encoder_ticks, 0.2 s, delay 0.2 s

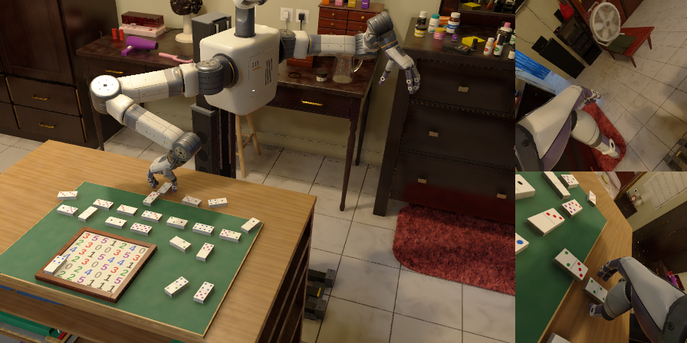R joints 91 125 -117 134 78 -111 172, 80 -477 843, -8 18 -98, -96 -29 3, 57, tips 15 11 124, 24 84 126, 6 83 126, -10 40 66, -21 39 60. L joints 83 46 -53 107 63 -100 49, 569 214 1110, 0 0 -100, -100 0 0, 96, tips 15 12 123, 21 -106 124, 4 -106 125, -13 -107 122, -28 -104 102. Torso joints 651. Base. Camera 1151 -1399 1814, -50 67 -55, 80 60 2
3081,3465,721,3573,2930,781,4010,57,15,11,124,24,84,126,6,83,126,-10,40,66,-21,39,60,2997,2569,1442,3269,2764,907,2610,96,15,12,123,21,-106,124,4,-106,125,-13,-107,122,-28,-104,102,651,0,0,2048

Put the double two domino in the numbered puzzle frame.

3118,3469,679,3568,2907,773,4009,43,15,17,124,24,76,126,6,73,126,-10,40,66,-21,39,60,2996,2569,1441,3270,2763,909,2610,96,15,12,123,21,-106,124,4,-106,125,-13,-107,122,-28,-104,102,652,0,0,2048
